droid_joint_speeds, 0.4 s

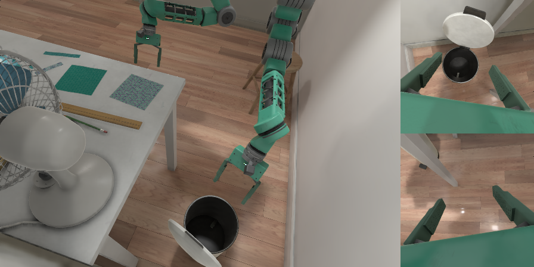R joints 40 -48 5 144 64 -105 145, 253 -288 653, 49 25 -84, 51 -86 4, 104. L joints 21 -22 84 33 37 -74 172, 585 397 677, 58 -4 -82, -8 -100 0, 104. Torso joints 170. Base. Camera 897 423 1356, -52 -28 -81, -57 82 9

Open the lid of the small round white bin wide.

done
